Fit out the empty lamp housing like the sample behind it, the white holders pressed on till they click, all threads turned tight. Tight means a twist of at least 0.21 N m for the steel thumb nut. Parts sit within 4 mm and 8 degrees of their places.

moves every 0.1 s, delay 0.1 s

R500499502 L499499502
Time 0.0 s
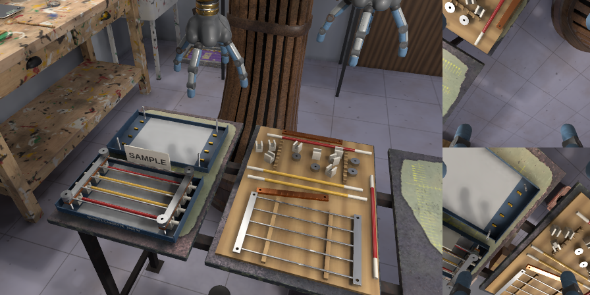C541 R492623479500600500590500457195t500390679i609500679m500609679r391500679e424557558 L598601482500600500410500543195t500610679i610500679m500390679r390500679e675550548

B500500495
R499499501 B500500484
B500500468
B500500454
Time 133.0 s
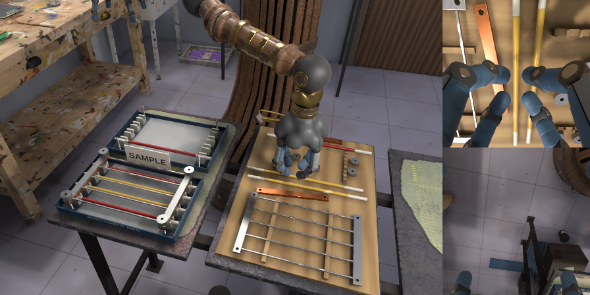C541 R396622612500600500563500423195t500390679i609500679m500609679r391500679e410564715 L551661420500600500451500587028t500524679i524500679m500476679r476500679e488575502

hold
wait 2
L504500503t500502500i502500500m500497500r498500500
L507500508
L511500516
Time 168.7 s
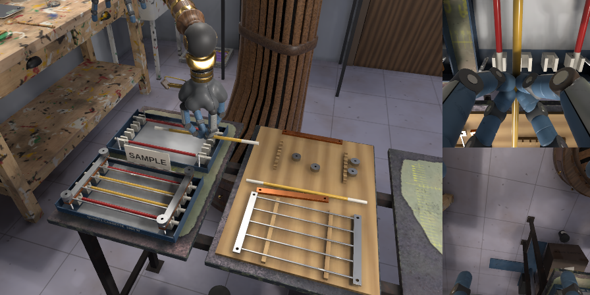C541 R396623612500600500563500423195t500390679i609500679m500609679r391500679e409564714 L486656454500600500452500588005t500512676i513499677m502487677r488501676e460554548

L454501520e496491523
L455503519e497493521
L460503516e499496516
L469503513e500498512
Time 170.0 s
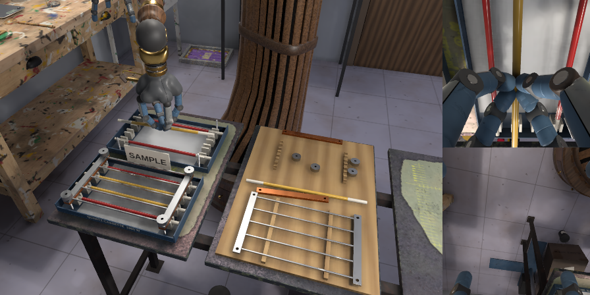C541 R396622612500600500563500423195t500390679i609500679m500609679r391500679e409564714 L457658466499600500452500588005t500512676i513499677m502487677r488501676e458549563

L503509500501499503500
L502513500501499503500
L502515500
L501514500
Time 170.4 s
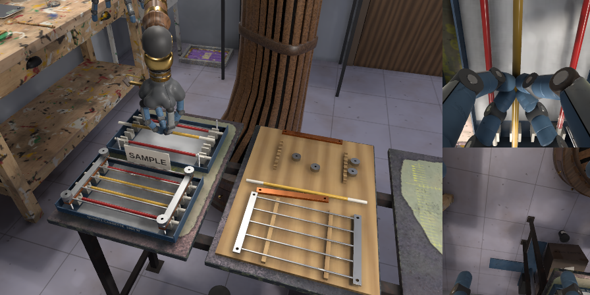C541 R396622612500600500563500423195t500390679i609500679m500609679r391500679e409564714 L457663466495600502451496587005t500512676i513499677m502487677r488501676e458551561

L501510500
L502506500
L502505500
L501505500
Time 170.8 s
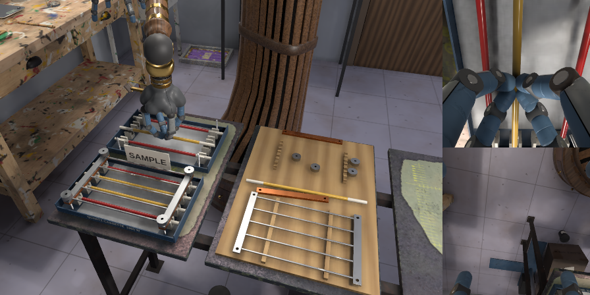C541 R396622612500600500563500423195t500390679i609500679m500609679r391500679e409564714 L457668466495600502452496587005t500512676i513499677m502487677r488501676e459554560

L501505500
L501505500e500501496
L502506500
L501505499
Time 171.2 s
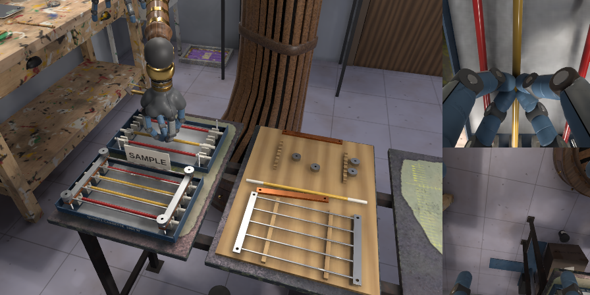C541 R396622612500600500563500423195t500390679i609500679m500609679r391500679e409564714 L457670466495600502452496587005t500512677i513499677m502488676r488501676e460555559

L501504499
L501502500
hold
hold
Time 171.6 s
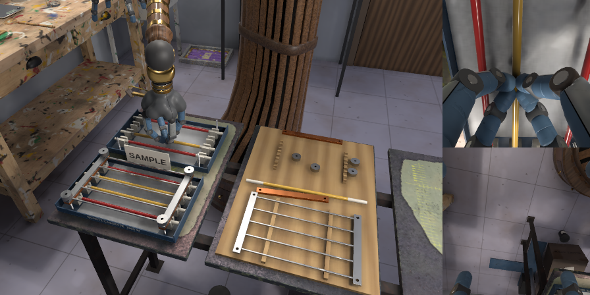C541 R396622612500600500563500423195t500390679i609500679m500609679r391500679e409564714 L457672466495600502452496587005t500512676i513499677m502487677r488501676e460556559

hold
L501500499t500493495i487501491m498513492r512499492
L501501499t500501499i497501497m498503497r502499497
L501500500t500510502i509501501m498491501r491498501
L501498500t500513503i513501503m499487503r487498503
L501495500t500513503i512501503m499486504r486498504
L502491500t500506501m500492502r492500502
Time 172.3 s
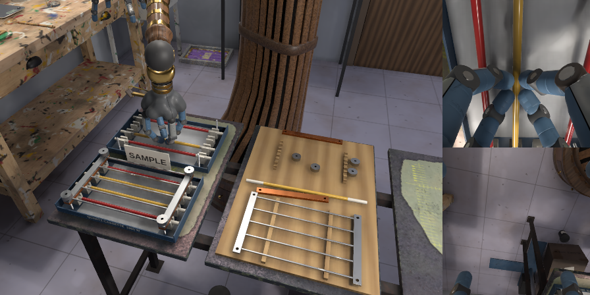C541 R396622612500600500563500423195t500390679i609500679m500609679r391500679e409564714 L457672466495600502452496587020t500521678i519500677m500481677r481500677e460556559

L502483500t500501500i502500500m500497500r497500500
L501476500
L501472500m500501500r501500500e495485503
L502474499e495484501
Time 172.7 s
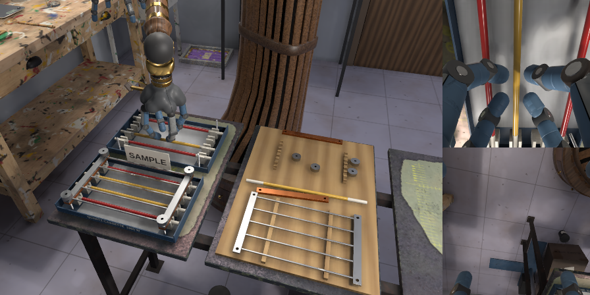C541 R396622612500600500563500423195t500390679i609500679m500609679r391500679e409564714 L457665466495600501452496587033t500526679i525500679m500474679r474500679e459553561

L506481497
L512488495
L520494491
L529498486500499499500
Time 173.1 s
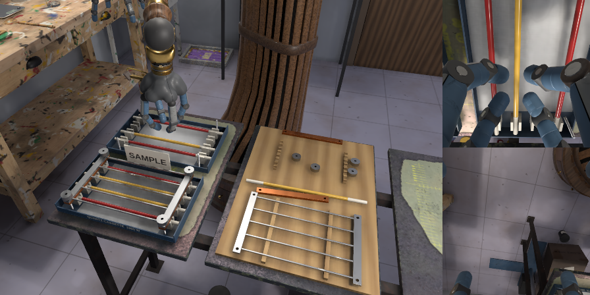C541 R396622612500600500563500423195t500390679i609500679m500609679r391500679e409564714 L459656465495600501452496587032t500526679i525500679m500474679r474500679e457548561

L540500481e502507479
L549500478e503508474
L555500475e505510469
L557499474e507512466
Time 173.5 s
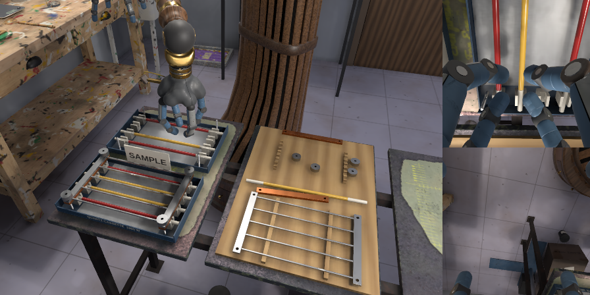C541 R396622612500600500563500423195t500390679i609500679m500609679r391500679e409564714 L475656457496600501451497587032t500526679i525500679m500474679r474500679e458551552

L557499474500500499500e509513464
L558500474e511512462
L557500473
L558500473
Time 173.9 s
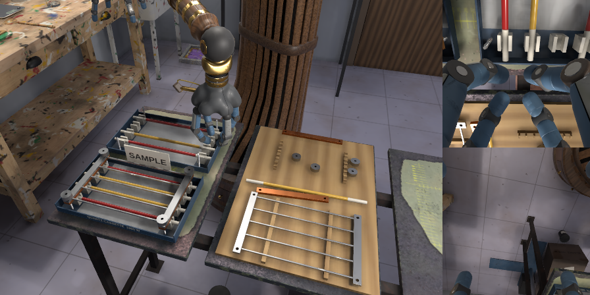C541 R396622612500600500563500423195t500390679i609500679m500609679r391500679e409564715 L500656446497600501451497587032t500526679i525500679m500474679r474500679e462556536

L558500474499499499500
L558500474e520511459
L557500473e523509456
L557500473e527510457
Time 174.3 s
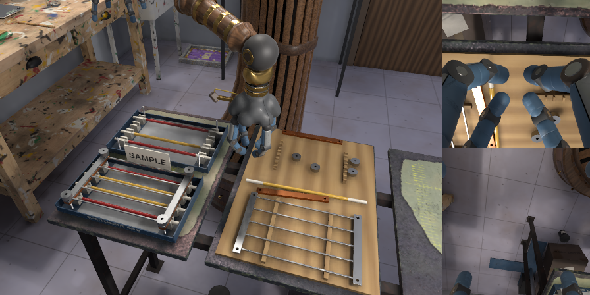C541 R396622612500600500563500423195t500390679i609500679m500609679r391500679e410564715 L525656435497600501450498587032t500526679i525500679m500474679r474500679e471562518

L558500474e529510459
L557500474e531508459
L558501474499500499500e534508460
L557502474e537507462
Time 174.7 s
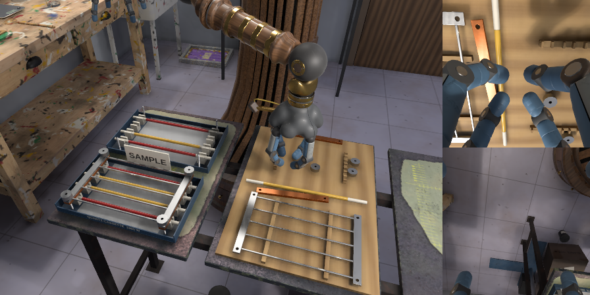C541 R396622612500600500563500423195t500390679i609500679m500609679r391500679e410564715 L550656423498600501450498587032t500526679i525500679m500474679r474500679e484566499

L554505475499499499500e538507465
L551507477e538507469
L543508481e533506475
L533507485e526504482
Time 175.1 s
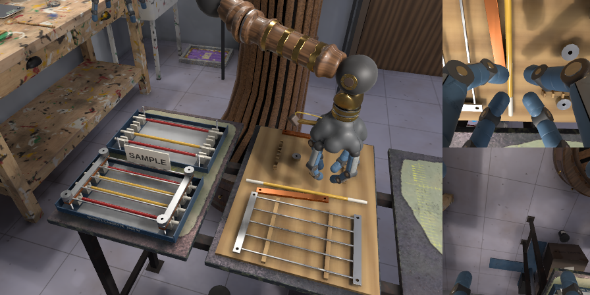C541 R396622612500600500563500423195t500390679i609500679m500609679r391500679e410564715 L574658413499600501449498586032t500526679i525500679m500474679r474500679e501568483

L522505490499500499500e517503490
L513503494
L506501498
hold
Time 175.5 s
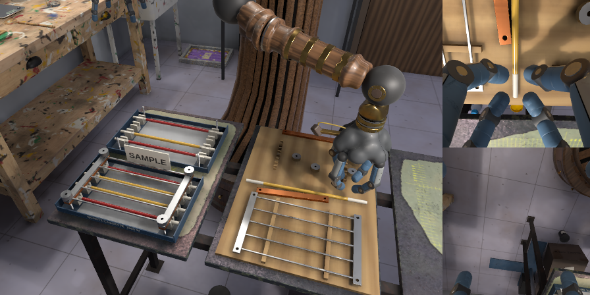C541 R396622612500600500563500423195t500390679i609500679m500609679r391500679e410564715 L584661408499600501449499586032t500526679i525500679m500474679r474500679e510570476

hold
hold
hold
hold
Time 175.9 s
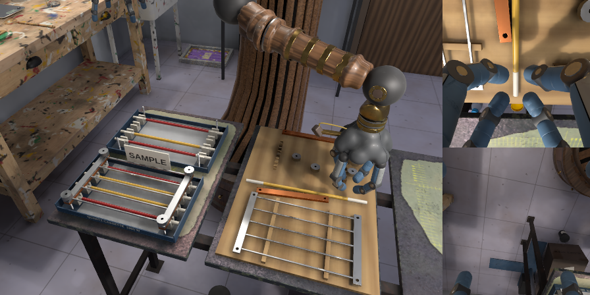C541 R396622612500600500563500423195t500390679i609500679m500609679r391500679e409564715 L585661408500600500449499586032t500526679i525500679m500474679r474500679e511570476

L501502500
L500504500
L500509500499500500500
L500513500
L501518501
